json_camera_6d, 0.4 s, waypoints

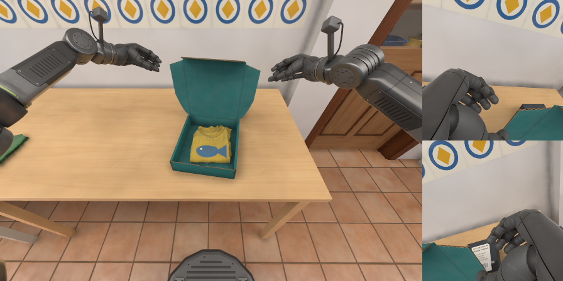R 209 -219 545, -73 12 67, 42 -70 58, 40, tips 15 20 125, 21 74 126, 4 74 126, -13 75 122, -27 76 110. L -198 -273 597, 81 32 50, 10 75 -65, 39, tips 15 -20 124, 21 -74 125, 4 -74 125, -13 -74 122, -27 -76 109. Base. Head 0 46. Camera 572, 0 -66 -75
{"right": {"position": [0.209, -0.219, 0.545], "rotation": [-0.545, -0.701, -0.460, 0.416, -0.703, 0.577], "gripper": 0.040, "thumb": [0.015, 0.020, 0.125], "index": [0.021, 0.074, 0.126], "middle": [0.004, 0.074, 0.126], "ring": [-0.013, 0.075, 0.122], "little": [-0.027, 0.076, 0.110]}, "left": {"position": [-0.198, -0.273, 0.597], "rotation": [0.585, -0.571, -0.576, 0.097, 0.754, -0.649], "gripper": 0.039, "thumb": [0.015, -0.020, 0.124], "index": [0.021, -0.074, 0.125], "middle": [0.004, -0.074, 0.125], "ring": [-0.013, -0.074, 0.122], "little": [-0.027, -0.076, 0.109]}, "base": [0.000, 0.000, 0.000], "head": [0.000, 0.798]}

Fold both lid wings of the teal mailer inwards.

{"right": {"position": [0.211, -0.226, 0.554], "rotation": [-0.527, -0.717, -0.457, 0.406, -0.684, 0.606], "gripper": 0.039, "thumb": [0.015, 0.018, 0.124], "index": [0.021, 0.074, 0.126], "middle": [0.004, 0.075, 0.126], "ring": [-0.013, 0.075, 0.122], "little": [-0.027, 0.076, 0.110]}, "left": {"position": [-0.194, -0.278, 0.597], "rotation": [0.584, -0.573, -0.575, 0.098, 0.753, -0.651], "gripper": 0.039, "thumb": [0.015, -0.020, 0.124], "index": [0.021, -0.074, 0.125], "middle": [0.004, -0.074, 0.125], "ring": [-0.013, -0.075, 0.122], "little": [-0.027, -0.077, 0.109]}, "base": [0.000, 0.000, 0.000], "head": [0.004, 0.800]}
